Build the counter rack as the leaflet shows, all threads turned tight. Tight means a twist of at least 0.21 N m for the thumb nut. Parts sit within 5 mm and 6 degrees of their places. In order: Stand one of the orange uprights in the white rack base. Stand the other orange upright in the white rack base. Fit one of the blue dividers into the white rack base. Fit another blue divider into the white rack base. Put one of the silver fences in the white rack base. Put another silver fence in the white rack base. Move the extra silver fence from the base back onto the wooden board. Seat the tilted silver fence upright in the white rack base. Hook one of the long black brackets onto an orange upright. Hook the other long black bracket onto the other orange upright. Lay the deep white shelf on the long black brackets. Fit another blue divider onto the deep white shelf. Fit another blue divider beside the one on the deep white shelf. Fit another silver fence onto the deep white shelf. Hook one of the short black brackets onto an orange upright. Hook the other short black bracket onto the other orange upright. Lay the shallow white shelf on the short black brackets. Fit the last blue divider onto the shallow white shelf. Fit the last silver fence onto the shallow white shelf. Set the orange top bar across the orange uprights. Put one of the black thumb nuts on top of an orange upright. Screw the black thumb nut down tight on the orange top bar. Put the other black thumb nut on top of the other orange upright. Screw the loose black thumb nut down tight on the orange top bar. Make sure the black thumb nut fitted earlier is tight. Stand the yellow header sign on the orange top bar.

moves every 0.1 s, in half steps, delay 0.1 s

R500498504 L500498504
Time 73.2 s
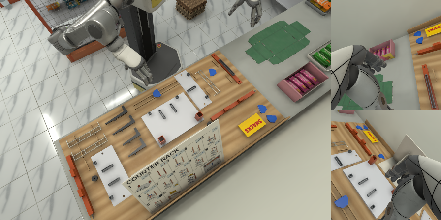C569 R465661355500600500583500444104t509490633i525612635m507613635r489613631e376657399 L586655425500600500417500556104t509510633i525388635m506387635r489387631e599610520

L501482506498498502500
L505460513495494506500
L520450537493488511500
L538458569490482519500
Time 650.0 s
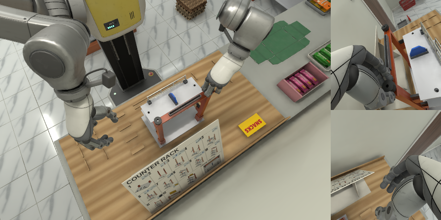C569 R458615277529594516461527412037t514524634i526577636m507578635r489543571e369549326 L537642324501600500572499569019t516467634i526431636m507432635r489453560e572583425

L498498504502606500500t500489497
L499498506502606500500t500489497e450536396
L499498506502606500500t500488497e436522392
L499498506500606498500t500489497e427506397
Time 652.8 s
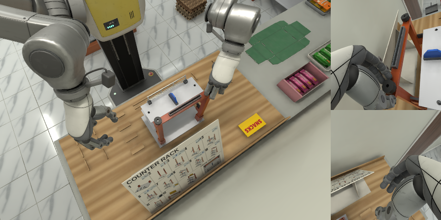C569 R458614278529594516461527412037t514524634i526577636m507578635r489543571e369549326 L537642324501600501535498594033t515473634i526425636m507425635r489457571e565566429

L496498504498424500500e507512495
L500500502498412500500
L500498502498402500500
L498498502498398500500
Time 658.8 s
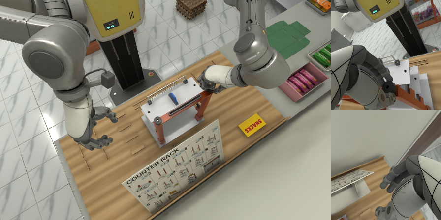C569 R458615277529594516461527412037t514524634i526577636m507578635r489543571e369549326 L536642324498600499582501442020t515470634i526433635m507434635r489453560e557595394

L502498504500524496500t499488497
Lt498490498i499506499m500504499
Lt498492498i499505499m500503499
Lt498492498
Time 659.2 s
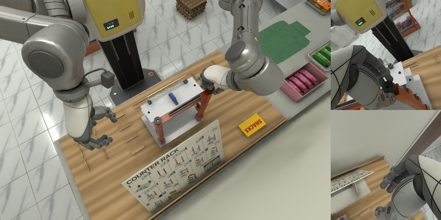C569 R458614277529594516461527412037t514524634i526577636m507578635r489543571e369549326 L536642324499600500571500430020t515470634i526433636m507434636r489453560e553595389

Lt499496499i499503499m500502499
L500498504500502500500t500499500i500501500m500501500
L500498504500494500500t500501500i500499500m500499500
L500498504500474500500
L502498504500446500500t500501500i500499500m500499500e525492527
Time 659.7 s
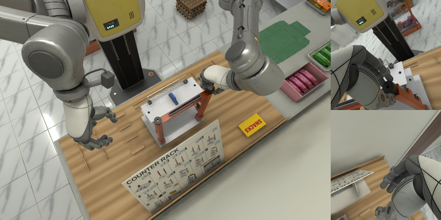C569 R458615277529594516461527412037t514524634i526577636m507578635r489543571e369549326 L536642324500600500574500433023t515471634i526432636m507433636r489453560e553595389

L501498506500420500500t500501500i500499500m500499500
L501498506498404500500t499504500i500495500m500495500
L501498506498396500500i500494500m500492500r500502505e558480589
L502498504498396502500m500494500
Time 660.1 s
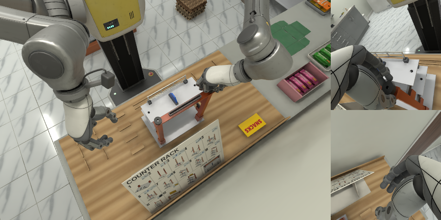C569 R458615277529594516461527412037t514524634i526577636m507578635r489543571e369549326 L536642324501600500597499476027t515473634i526430636m507431636r489453560e562592400

L500496504498396502500t500500499r500501506e538460591
L500496502498396502500t500499500r500501506
L498496502496396500500r500501505e509436578
L498498504496400500500t500499500r500501504
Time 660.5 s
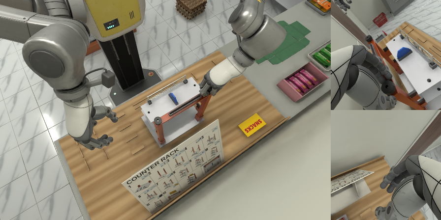C569 R458615278529594516461527412037t514524634i526577636m507578635r489543571e369549326 L537643324501600502582498558034t514475634i526425636m507425636r489456569e570584419

L498498504496410502500t500499500e475416541
L498498502496418500500
L498496502498422500500
L494498503498426500500e478464499
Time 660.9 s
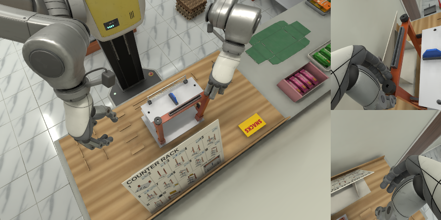C569 R458614278529594516461527412037t514524634i526577636m507578635r489543571e369549326 L537642324500600501530499595033t515474634i526425636m507425636r489456571e565566429

L496498504498424500500e509514495
L500500504498414500500
L502500502498404500500
L498498500498398498500
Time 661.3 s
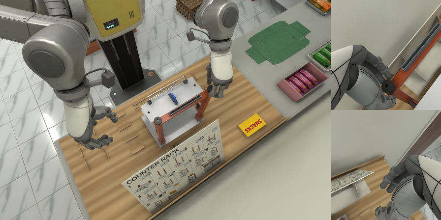C569 R458615278529594516461527412037t514524634i526577636m507578635r489543571e369549326 L537643324499600501470499596033t515473634i526425636m507425636r489456571e563563428

L496496500500396498500e442472423
L496496502500396498500
L496498502500396498500e423476413
L498498502502396498500
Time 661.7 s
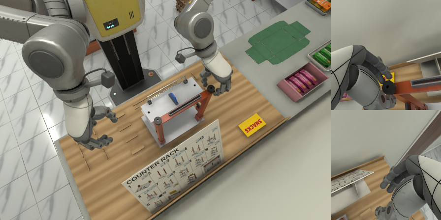C569 R458615277529594516461527412037t514524634i526577636m507578635r489543571e369549326 L537642324499600499413499550033t515473634i526425636m507425636r489456571e553558415

L500498504502396498500
L500500504502398498500e422504421
L498500504502398500500e420508422
L498498504502396500500
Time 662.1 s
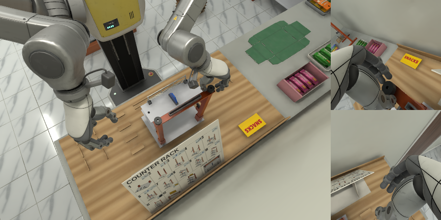C569 R458615277529594516461527412037t514524634i526577636m507578635r489543571e369549326 L537643324500600499403500477033t515473634i526425636m507425636r489456571e539556399

L498498504502400500500e439528435
L498500504502418500500e444524445
L498498504502438500500
L497498506502456500500
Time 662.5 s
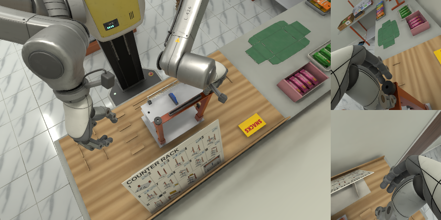C569 R458615277529594516461527412037t514524634i526577636m507578635r489543571e369549326 L536642324500600500437500422033t515473634i526425636m507425636r489456571e526560387

L499500506500470502500
L500500504500484502500
L502498502500494500500
hold
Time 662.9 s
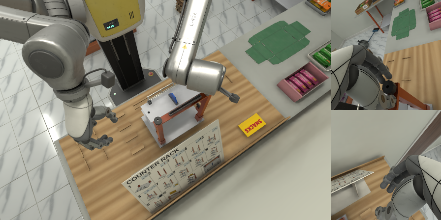C569 R458615277529594516461527412037t514524634i526577636m507578635r489543571e369549326 L536643324500600500453500412033t515473634i526425636m507425636r489456571e524563384

L500498504
Lt500499500i499503499m500503499
Lt501496500i499507499m500506499
Li500506500
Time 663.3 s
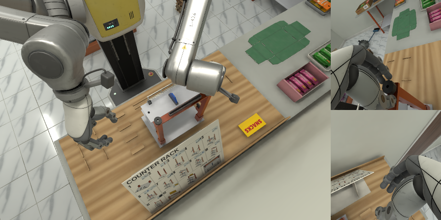C569 R458615277529594516461527412037t514524634i526577636m507578635r489543571e369549326 L536643324500600500453500411032t515473634i526426636m507425636r489456571e524563384

Lt501496500m500505500
L500498504500502500500t500499500m500504500
Lt500501500i500499500m500504500
Lt500499500i500502500m500501500
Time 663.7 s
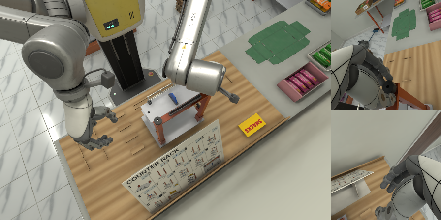C569 R458615277529594516461527412037t514524634i526577636m507578635r489543571e369549326 L536642324500600500453500412023t515470634i526431636m507432635r489456571e524563384

L502500502500502500500t501493499i499504499m500501499r500500499
L502500502500506500500t501490497i499506498m500503498r500500497
L500498504500520500500t501492498
L502498504498540500500t500492498m500504499r500500497e501484512
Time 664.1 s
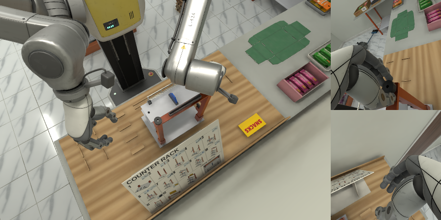C569 R458615277529594516461527412037t514524634i526577636m507578635r489543571e369549326 L536643324500600501450501414021t515469634i526432635m507432635r489456569e524563384

L502498504498568500500t500492499i499505499r500500497
L500498504500592500500t500492498r500500497
L500498504500604500500t500491498r500500497
L502498504500604502500t500490497i499506498m499505498r500499497e548470558
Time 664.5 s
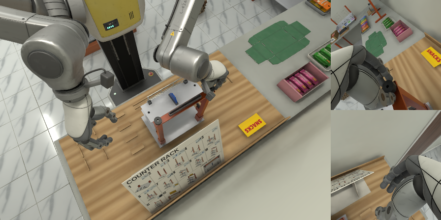C569 R457615277529594516461527412037t514524634i526577636m507578635r489543571e369549326 L536643324500600500417500444021t515469634i526431635m507433635r489456566e527556390

L502498502500604502500t500488497i499507498r500499497
L502498502498604500500t500488497r500499497
L500498504498604502500t500488497m500505498e574504575
L500498504498604502500t500488497r500499498
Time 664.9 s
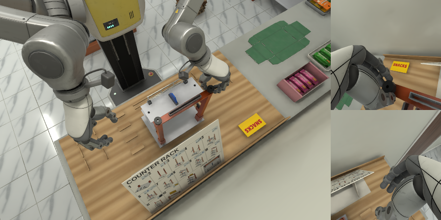C569 R458615277529594516461527412037t514524634i526577636m507578635r489543571e369549326 L536643324501600501404500527020t515469634i526432635m506433635r489455562e539551404

L502498504498604502500t500489497e579526580
L502498504500604502500t500489497r500498499
L500498504500604502500t500489497e565534568
L500498504500602502500t499489497
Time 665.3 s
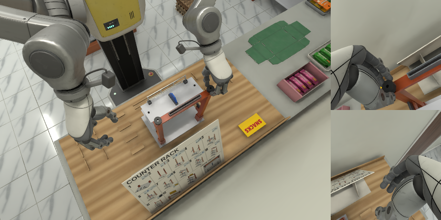C569 R458615277529594516461527412037t514524634i526577636m507578635r489543571e369549326 L536643324501600501449499586020t516468634i526431635m506433635r489454560e554555420

L502498504498592504500t499490497e526516535
L502498504500578504500t499490497
L500498502500570502500t499490498i499508498e522528502
L500498502500570502500t499491498e551576498
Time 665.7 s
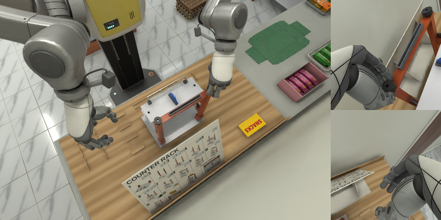C569 R458615277529594516461527412037t514524634i526577636m507578635r489543571e369549326 L536643324501600501511499599020t516468634i526431636m506432635r489453560e560558429

L500500502500574502500t499490497e563614491
L502500504500582502500t499489497
L501498506502592500500t499489497i499506498
L498498504502602500500t499490497i499507498
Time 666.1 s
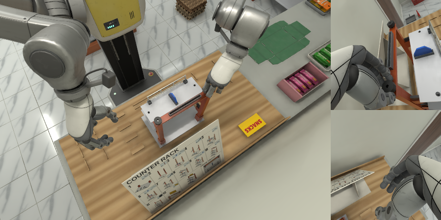C569 R458615278529594516461527412037t514524634i526577636m507578635r489543571e369549326 L537643324501600500563500578020t516468634i526431636m506432635r489453560e570576428

L498498504502606502500t498491497
L498498504502606502500t498490497e469556402
L498498504500606500500t498490497
L497498506500606498500t498490497e440526392
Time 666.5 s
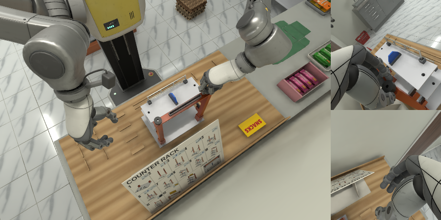C569 R458615277529594516461527412037t514524634i526577636m507578635r489543571e369549326 L537643324500600499599500512020t515468634i526432635m506433635r489453560e569591413

L499498506502604498500t498489497e427510397
L500498504502596498500t498489497
L500496504502578496500t498488497
L501496506500554496500t498488497e459504455
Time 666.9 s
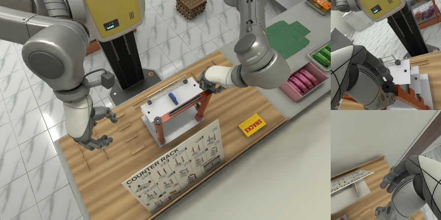C569 R458615277529594516461527412037t514524634i526577636m507578635r489543571e369549326 L536643324498600499586501450020t515469634i526433635m506433635r489453560e557595394

L501498506500526496500t498488497
Lt498488497
Lt498488497
Lt498488497
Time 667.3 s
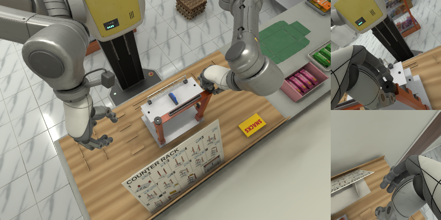C569 R458615277529594516461527412037t514524634i526577636m507578635r489543571e369549326 L536643324499600500572500430020t515469634i526433635m506433635r489453560e553595389

Lt498488497
Lt499493498i499503499m500502499
L500496504500504500500t500499500i500501500m500501500
L500496504500496500500t500501500i500499500m500499500
L500498504500474500500e507496509
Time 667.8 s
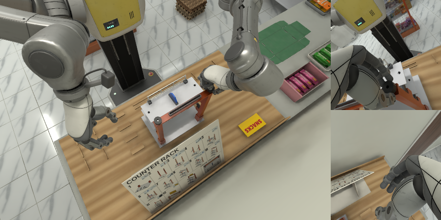C569 R458615277529594516461527412037t514524634i526577636m507578635r489543571e369549326 L536643324500600500571500429022t515470634i526432636m506433635r489453560e552595389

L500498504498448500500t500501500i500499500m500499500
L502498504498422500500i500499500m500498500
L502498504498402500500t499504500i500496500m500496500e556488573
L501498506498394502500m500496500
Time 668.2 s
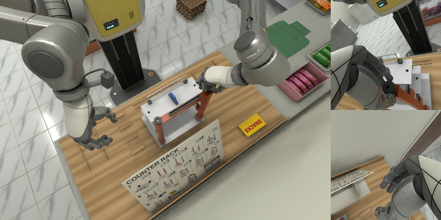C569 R458615277529594516461527412037t514524634i526577636m507578635r489543571e369549326 L536643324501600500594499467025t515472634i526431636m506431635r489453560e558593396

L501498506498394502500m500497500e552470592
L500496504498394502500t500500499i500497500m500497500r500502505
L500496502498394502500t500499500e524448587
L500498502498392502500i499498500m500498500r500501506
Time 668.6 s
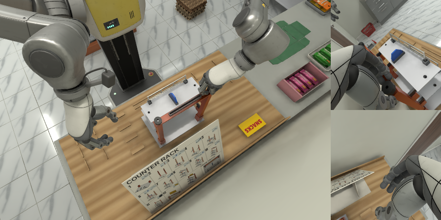C569 R458614278529594516461527412037t514524634i526577636m507578635r489543571e369549326 L537643324501600501594498533032t514475634i526427636m506427635r489454561e569586415

L500498502496398500500r500501506
L498498504496410500500r500501505e473414539
L496498504496420500500r500501504
L496496504498424500500m501500500r500501502
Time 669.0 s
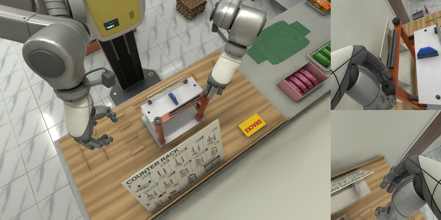C569 R458614278529594516461527412037t514524634i526577636m507578635r489543571e369549326 L537643324500600501548499588033t515474634i525425636m506425635r489456569e568571428

L496498504498428500500e474460497
L498498504498428500500e495496493
L500500502498418500500
L500498502498406500500
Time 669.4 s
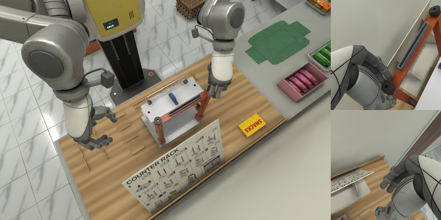C569 R458615277529594516461527412037t514524634i526577636m507578635r489543571e369549326 L537643324500600501488499599033t515474634i525425636m507425635r489457571e562560429

L496496500498398498500e457478437
L496498500500394498500
L496498500500394498500e425472413
L498498502502394498500
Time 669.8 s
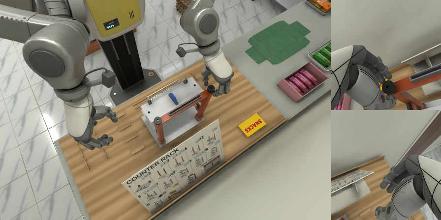C569 R458614278529594516461527412037t514524634i526577636m507578635r489543571e369549326 L537643324499600500424499565033t515474634i525425636m507425635r489457571e555557419

L500498504502392498500
L498498504502394498500e421500413
L498500504502408498500
L496500504502428500500
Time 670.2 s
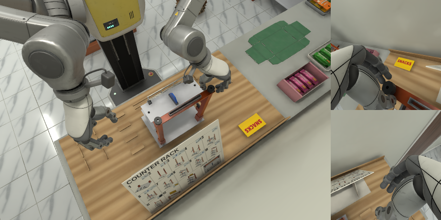C569 R458615277529594516461527412037t514524634i526577636m507578635r489543571e369549326 L537642324500600499400500494033t515474634i525425636m507425635r489457571e539554402

L497500506502448500500
L499500506502464500500
L500500504502478500500
hold
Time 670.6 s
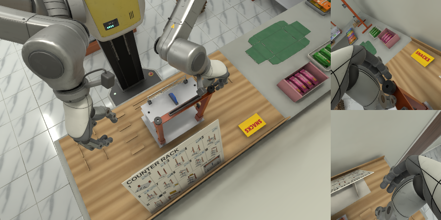C569 R458615277529594516461527412037t514524634i526577636m507578635r489543571e369549326 L536643324500600500407500462033t515474634i525425636m507425635r489457571e532556394

L500498504500498500500
hold
Li500501500
Lt501496500i500504500m500503500
Lt501495500i500505500m500504500
